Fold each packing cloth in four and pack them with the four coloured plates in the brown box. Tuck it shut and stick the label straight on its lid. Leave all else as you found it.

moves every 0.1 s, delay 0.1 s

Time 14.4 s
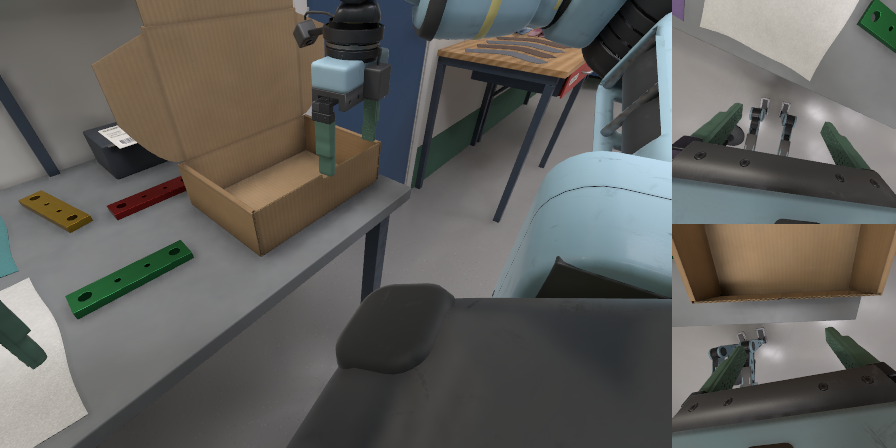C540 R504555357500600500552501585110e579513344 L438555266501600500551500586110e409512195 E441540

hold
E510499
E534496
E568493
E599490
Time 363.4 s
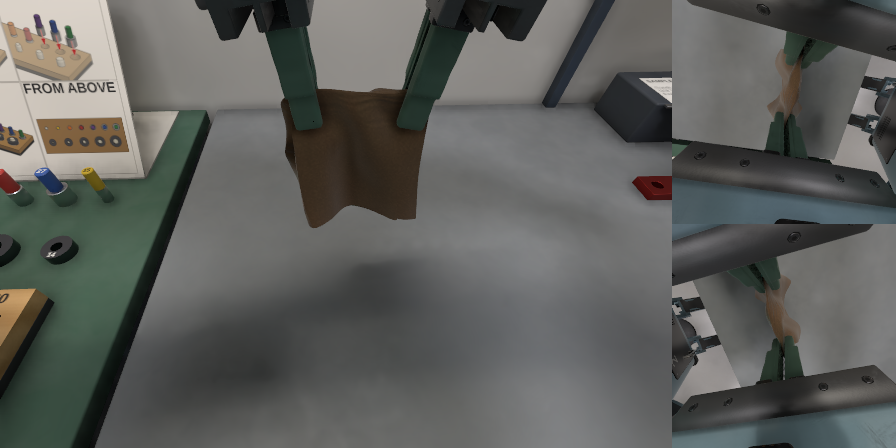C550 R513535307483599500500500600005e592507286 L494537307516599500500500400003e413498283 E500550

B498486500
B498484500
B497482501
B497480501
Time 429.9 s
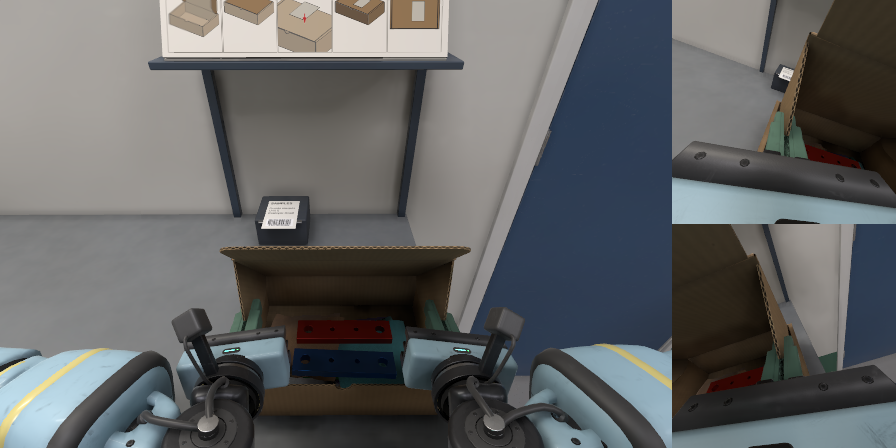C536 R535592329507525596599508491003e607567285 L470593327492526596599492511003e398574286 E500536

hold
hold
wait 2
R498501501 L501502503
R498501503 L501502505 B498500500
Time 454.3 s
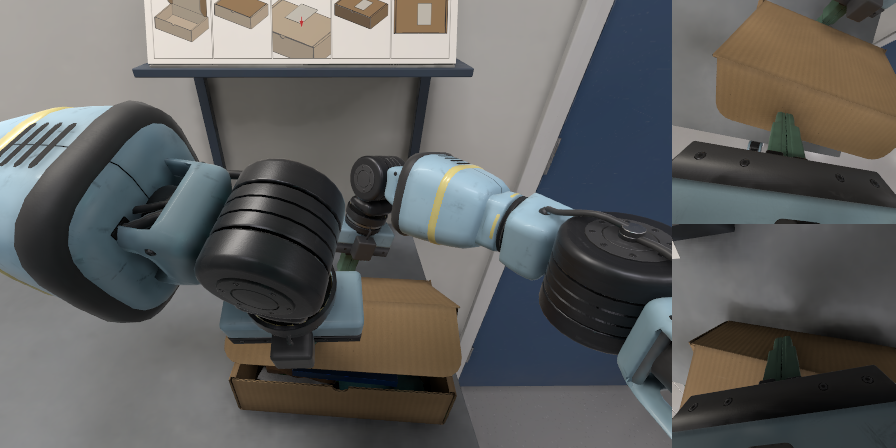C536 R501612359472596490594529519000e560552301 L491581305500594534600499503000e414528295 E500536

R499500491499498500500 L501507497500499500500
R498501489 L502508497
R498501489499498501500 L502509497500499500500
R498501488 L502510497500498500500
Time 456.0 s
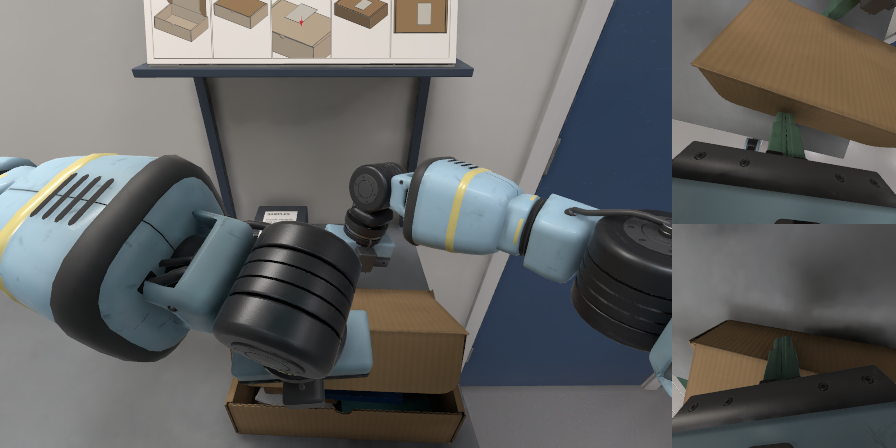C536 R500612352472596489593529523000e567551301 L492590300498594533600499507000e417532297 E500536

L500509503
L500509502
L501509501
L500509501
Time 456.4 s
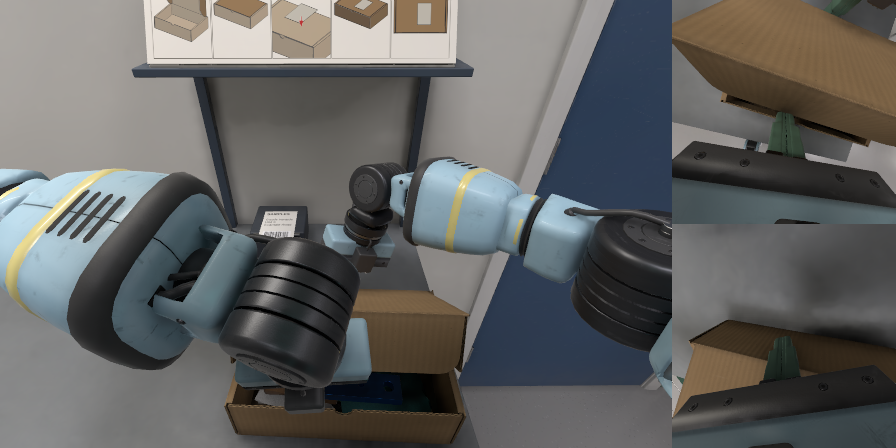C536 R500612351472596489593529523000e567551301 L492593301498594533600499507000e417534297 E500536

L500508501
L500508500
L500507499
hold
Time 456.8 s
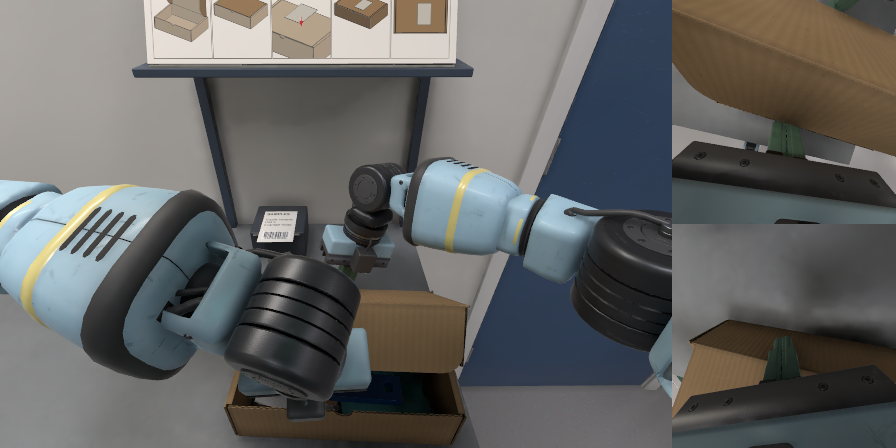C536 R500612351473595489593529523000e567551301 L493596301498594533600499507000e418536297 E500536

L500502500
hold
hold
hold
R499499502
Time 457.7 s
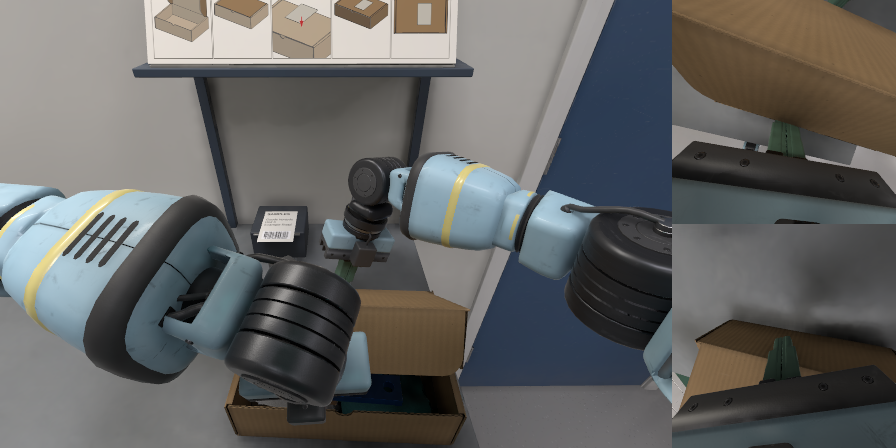C536 R500608352473596488592529525000e566550301 L493597300498594533600499507000e418537298 E500536

R500478499501496498500e499483499
R501479498501495498500
R502481495501494498500
R504483489501493497500
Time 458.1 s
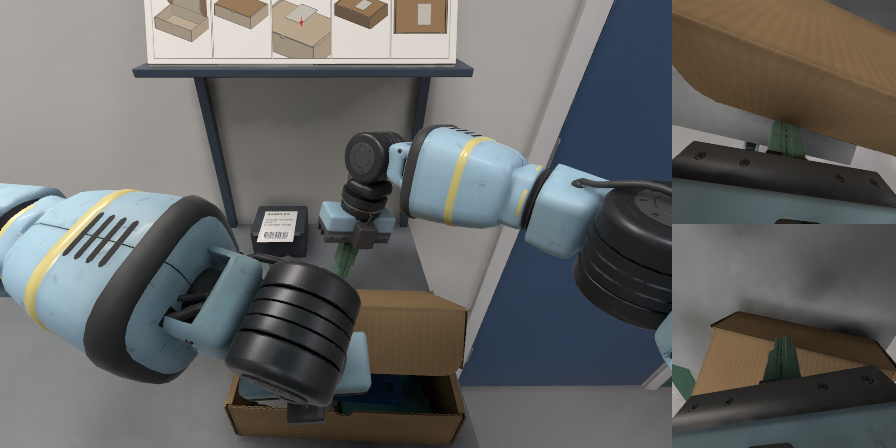C536 R500599352476596489591526531000e565544301 L493597300498594533600499507000e418537298 E500536

R505484484501493497500
R505487481501493498500
R505490480501494498500
R503492480
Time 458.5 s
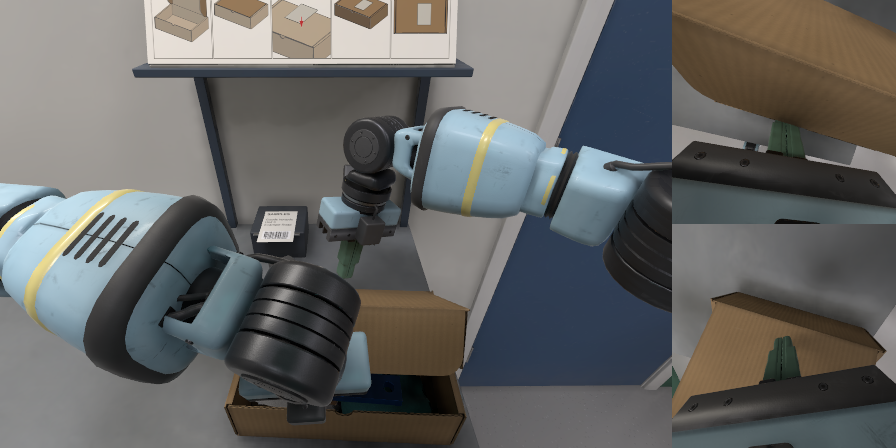C536 R502593344481598488589522541000e570540300 L493597301498594533600499507000e418537298 E500536

R500495481
R499498486
R499499491e504496499
R499500495e502496499
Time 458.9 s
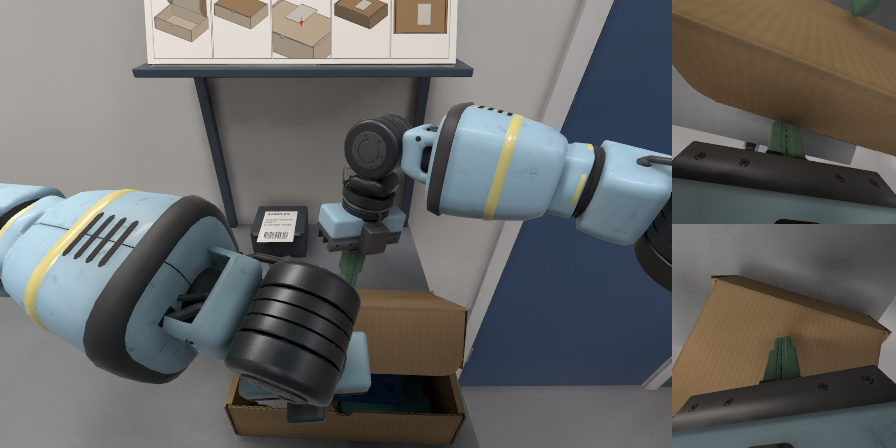C536 R503591337482598489588521542000e576538299 L493597301498594533600499507000e418537298 E500536

R500500498
hold
hold
R500501500
R500502499
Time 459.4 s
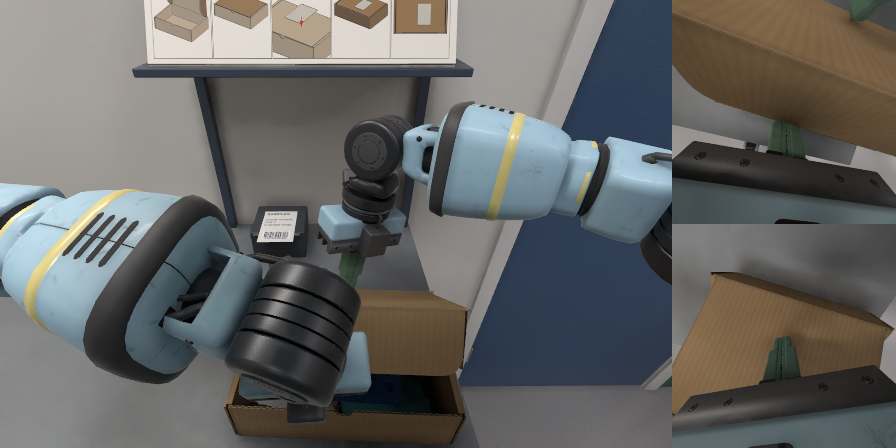C536 R503591336482598489588521542000e576536299 L493597300498594533600499507000e418537298 E500536

R500503499
R500503499
R500503498 L500501500
R500504497
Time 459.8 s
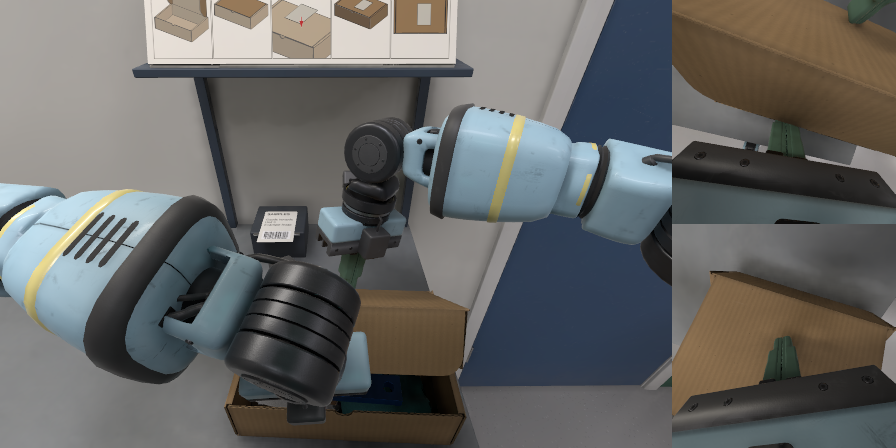C536 R503592336482598489588521542000e577537299 L493597300498594533600499507000e418537298 E500536

R500505496 L500501499
R500505496
R500506495 L500500499
R500507495 L500500498
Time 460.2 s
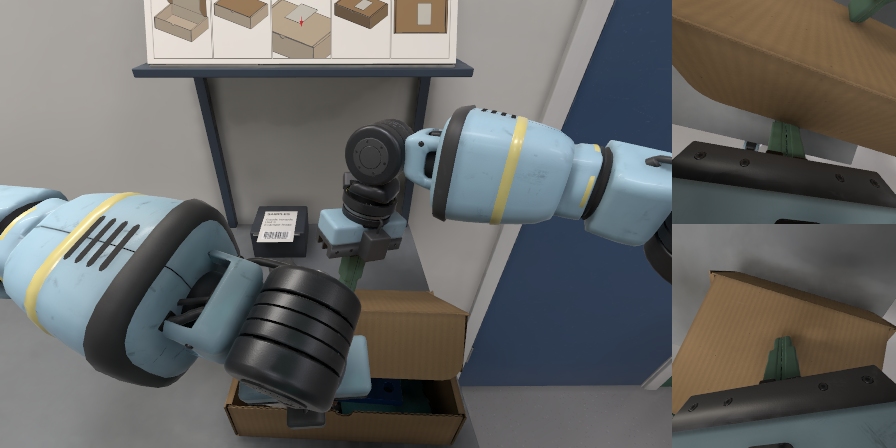C536 R503592335482598490588521542000e578537299 L493598300498594533600500507000e418537298 E500536

R500507494 L500500498
R500508494 L501500499
R500509493 L501500500
R499511492 L501501501
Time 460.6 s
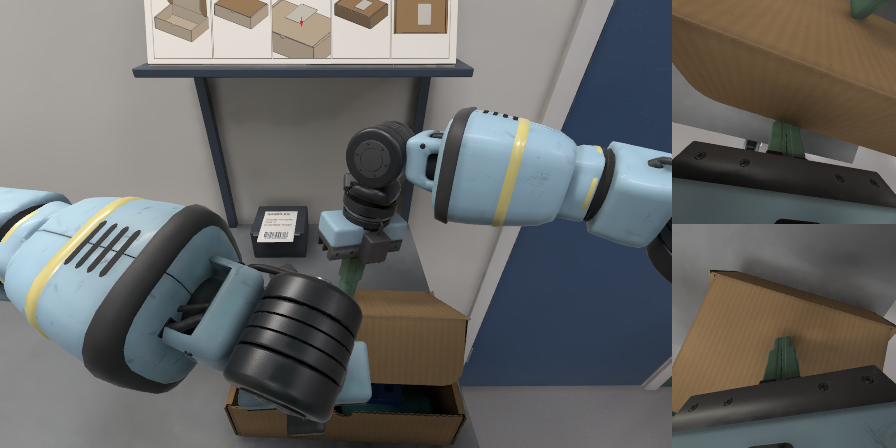C536 R503592335482598490588521542000e578537299 L493598299498594533600500507000e419537298 E500536

R499512492 L500502502
R499513491 L501502503
R499514491 L501502503e501497500
R500515491 L501501502
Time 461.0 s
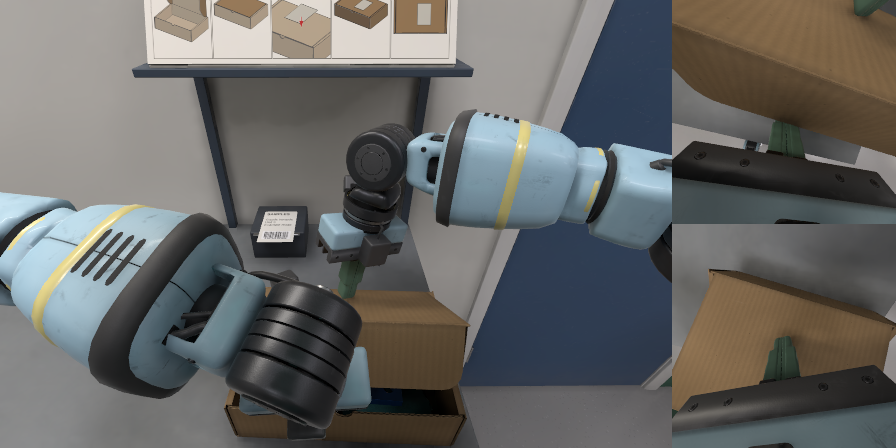C536 R503593334481598491588521542000e579537299 L493601298498595532600500507000e419539298 E500536

R500515491 L500500502
R499516491 L500501503
hold
hold
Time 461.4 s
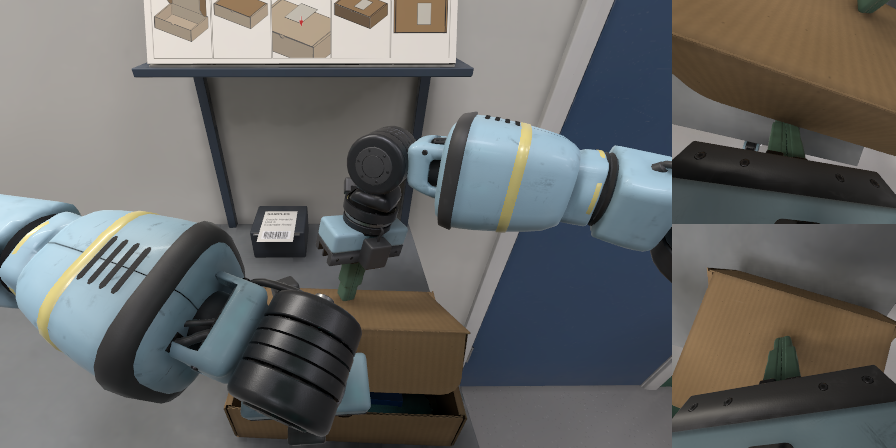C536 R502593334481598491589521542000e579538299 L492603298498595532600500507000e419539298 E500536

hold
R500509495 L500497501
R500504497 L500498499
R500503498 L500497496
L499495493
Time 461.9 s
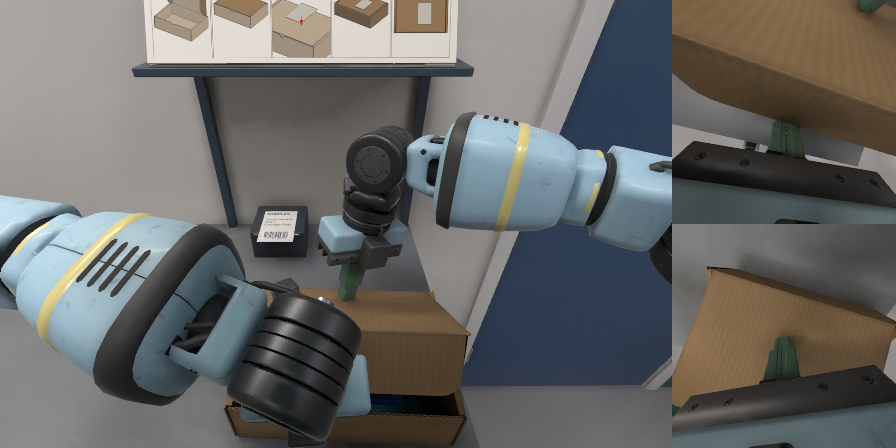C536 R503593334482598489588521542000e579538299 L493602298498594533600500507000e419539298 E500536

L499493491
L499492491
L500492492
L500491492
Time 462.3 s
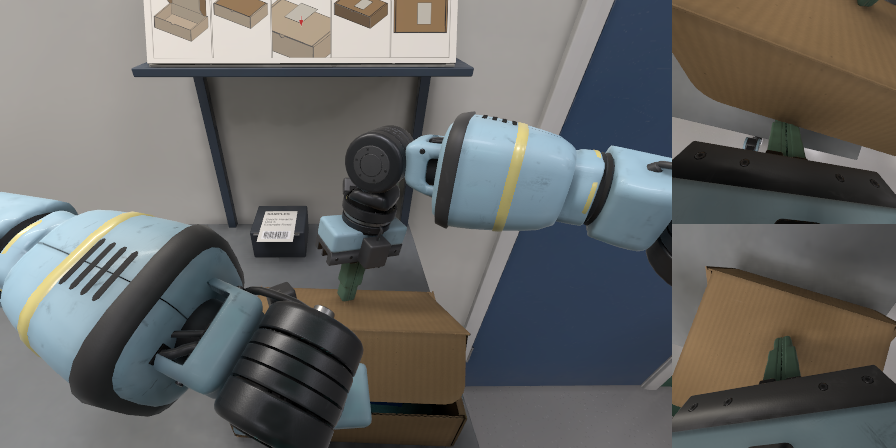C536 R502593334482598489588521542000e578538299 L492600294498594533600499507000e420537298 E500536

L500490492
L500489492
L500489493
L500490495
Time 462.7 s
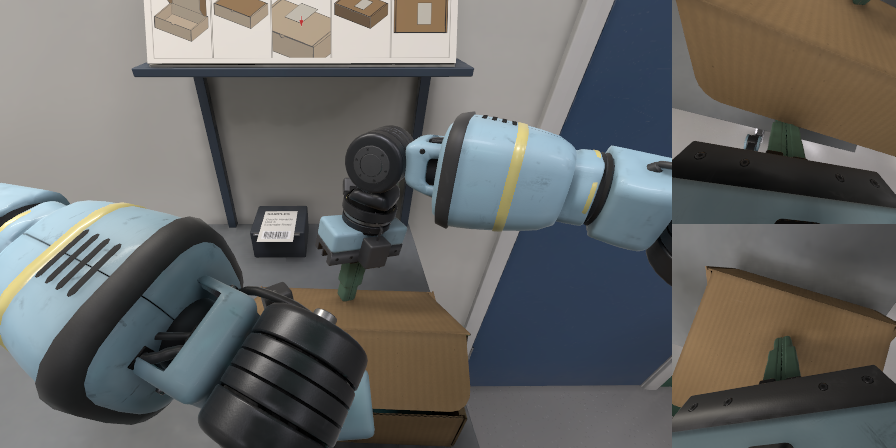C536 R503593334482598489588521542000e578538299 L492596290498594533600499507000e421535298 E500536

L500493497
hold
hold
hold
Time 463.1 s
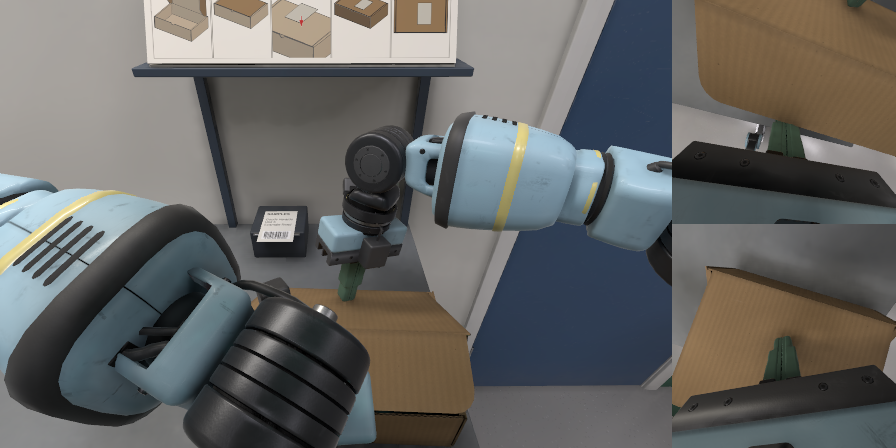C536 R503593334482598489588521542000e578538299 L492593289498594533600500507000e421533298 E500536

L500499499499501499500
L500498497497502498500
L500496494494504497500
L499494492491506497500
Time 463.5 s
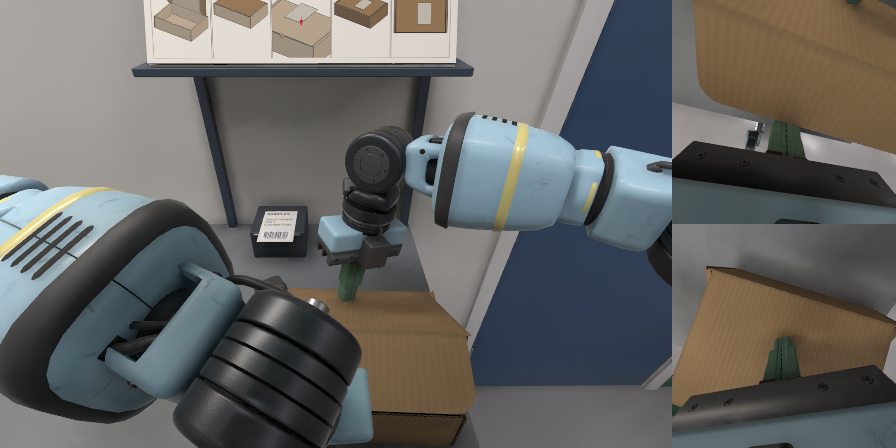C536 R503593334482598489588521542000e578538299 L492592288501595530600498505000e419534297 E500536

L499491492489506496500
L500489493489506495500
L500486494490504495500
L500484495491502495500
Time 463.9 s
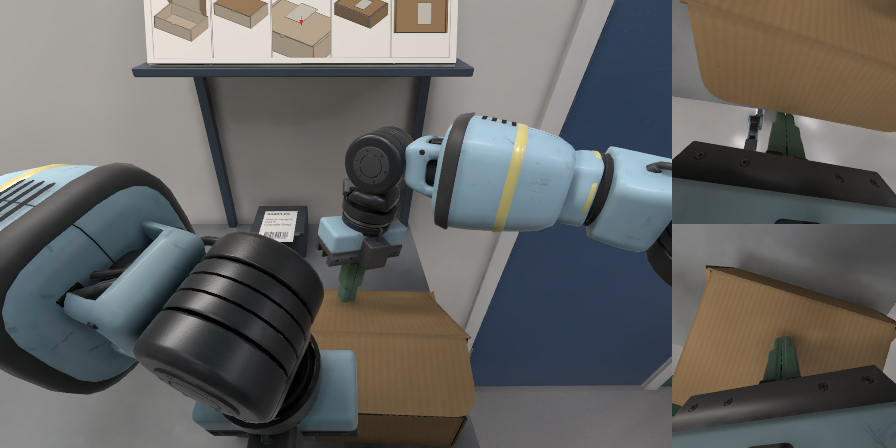C536 R503594334482598489588521542000e578538299 L492588285509598515600491497000e413536296 E500536

L500482497493501495500
L500482499495500496500
L500483500497500497500
L500485501499500498500e496492497
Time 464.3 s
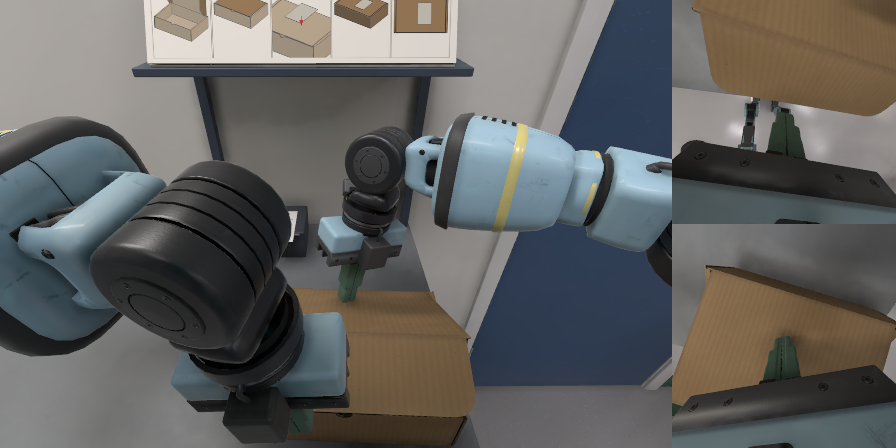C536 R503594334482598489588521542000e578538299 L492580284516599505599484497000e408535294 E500536

L500489502e497493498
L500493502499500499500e498495498
L500496501e499498499
hold
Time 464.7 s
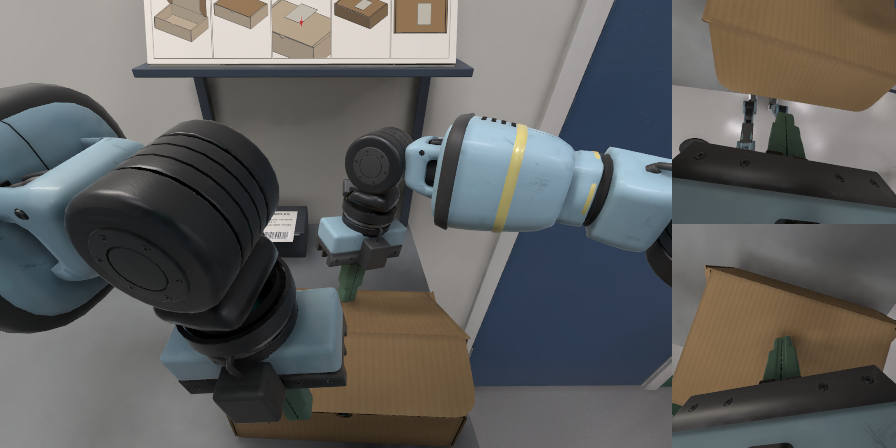C536 R503594334482598489588521542000e578538299 L492576285518598504598482497000e406533293 E500536

R500501499
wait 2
L500502501
L501503502501500500500
L502505505
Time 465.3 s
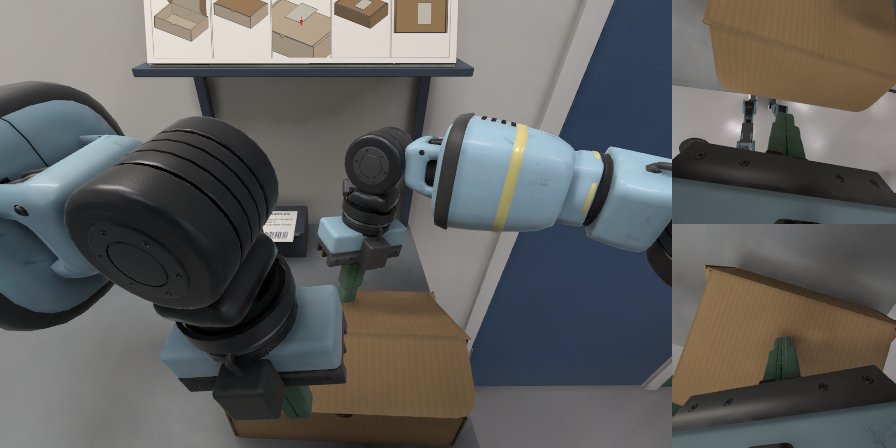C536 R503594333482598489588521542000e578538299 L492576285518598504598482497000e406533293 E500536

L503507507501500500500
L503508508
L502508508501500501500
L502509507
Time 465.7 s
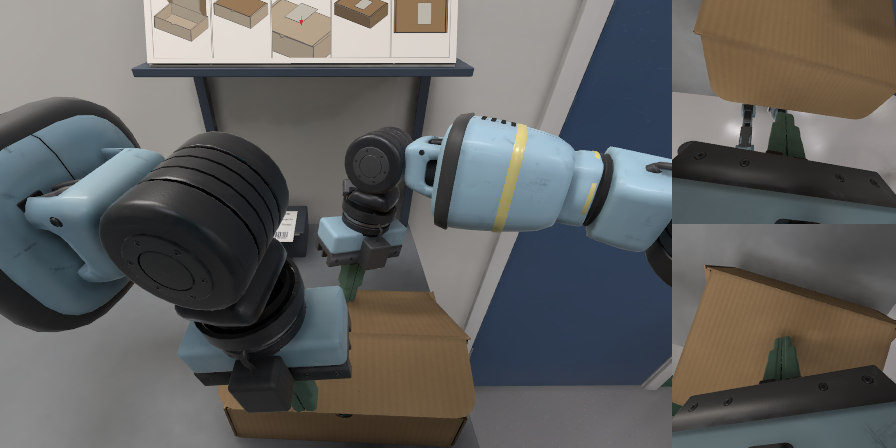C536 R503594333482598489588521542000e578538299 L493579288518598505598482497000e407535294 E500536

L502509507501500500500
L501509507
L500510507501500500500
L500510507503500501500
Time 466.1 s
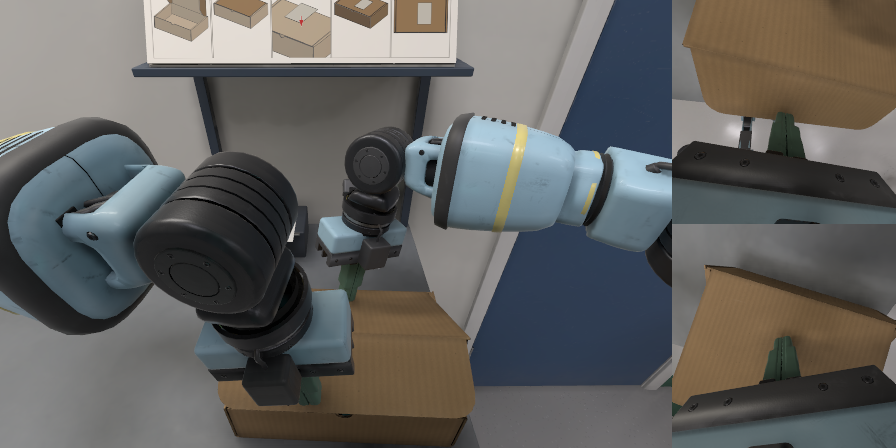C536 R503594333482598489588521542000e578538299 L494583291517598506598483496000e407537294 E500536

L500510506505500503500
L500510507507499505500
L500511508508499505500
L500510509508499505500
